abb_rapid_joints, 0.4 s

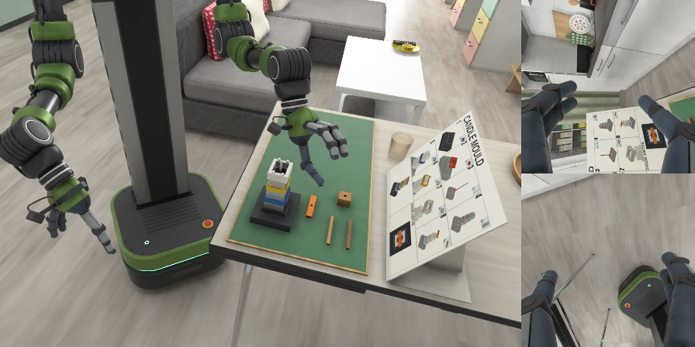R joints 14 10 84 37 -66 115, 600 -289 860, 13 -1 -99, -75 -66 -9, 126, tips 0 -75 146, 12 74 147, -12 74 147. L joints -2 18 90 1 -74 6, 767 202 1041, 96 3 -29, -29 -8 -95, 77, tips 0 47 145, 12 -47 146, -12 -47 146. Torso joints 709. Base. Camera 1228 -200 1518, -67 36 -65, 43 90 6
T_ROB_R: MoveAbsJ [14.4,10.5,83.7,36.8,-66.0,115.5], vmax, fine, tool0;
T_ROB_R: g_MoveTo 126.1;
T_ROB_R: Set_thumb [0.0,-74.9,145.6];
T_ROB_R: Set_index [11.5,73.6,146.7];
T_ROB_R: Set_middle [-11.5,73.6,146.7];
T_ROB_L: MoveAbsJ [-2.1,18.2,89.6,0.9,-74.2,6.1], vmax, fine, tool0;
T_ROB_L: g_MoveTo 77.0;
T_ROB_L: Set_thumb [0.0,47.3,144.8];
T_ROB_L: Set_index [11.5,-46.7,146.0];
T_ROB_L: Set_middle [-11.5,-46.9,146.0];
Set_torso [708.9];
Set_base [0.0,0.0,0.0];

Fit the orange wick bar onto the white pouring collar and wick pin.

T_ROB_L: MoveAbsJ [-1.6,15.5,90.2,6.8,-71.5,24.3], vmax, fine, tool0;
T_ROB_L: g_MoveTo 89.8;
T_ROB_L: Set_thumb [0.0,54.2,145.2];
T_ROB_L: Set_index [11.5,-53.4,146.3];
T_ROB_L: Set_middle [-11.5,-53.0,146.4];
